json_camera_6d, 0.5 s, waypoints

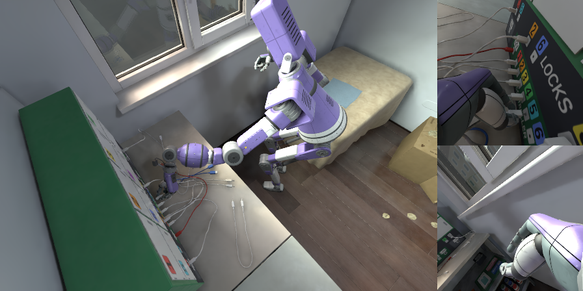R 260 -491 1341, -45 89 -11, -86 -40 33, 13, tips 15 27 124, 15 66 125, 6 44 74, -10 41 66. L -282 246 1009, -63 67 38, -67 -72 18, 2, tips 15 -34 125, 16 -56 126, 6 -45 65, -10 -42 57. Base. Camera 1006, -7 -54 -84
{"right": {"position": [0.260, -0.491, 1.341], "rotation": [-0.253, -0.240, -0.937, -0.857, -0.395, 0.332], "gripper": 0.013, "thumb": [0.015, 0.027, 0.124], "index": [0.015, 0.066, 0.125], "middle": [0.006, 0.044, 0.074], "ring": [-0.010, 0.041, 0.066]}, "left": {"position": [-0.282, 0.246, 1.009], "rotation": [-0.397, 0.145, -0.906, -0.667, -0.724, 0.177], "gripper": 0.002, "thumb": [0.015, -0.034, 0.125], "index": [0.016, -0.056, 0.126], "middle": [0.006, -0.045, 0.065], "ring": [-0.010, -0.042, 0.057]}, "base": [0.000, 0.000, 0.000]}

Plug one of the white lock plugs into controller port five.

{"right": {"position": [0.260, -0.491, 1.341], "rotation": [-0.253, -0.240, -0.937, -0.857, -0.395, 0.332], "gripper": 0.012, "thumb": [0.015, 0.027, 0.124], "index": [0.015, 0.067, 0.125], "middle": [0.006, 0.043, 0.074], "ring": [-0.010, 0.041, 0.066]}, "left": {"position": [-0.292, 0.250, 1.008], "rotation": [-0.397, 0.144, -0.906, -0.666, -0.724, 0.177], "gripper": 0.000, "thumb": [0.018, -0.060, 0.115], "index": [0.021, -0.028, 0.114], "middle": [0.006, -0.045, 0.063], "ring": [-0.010, -0.043, 0.056]}, "base": [0.000, 0.000, 0.000]}
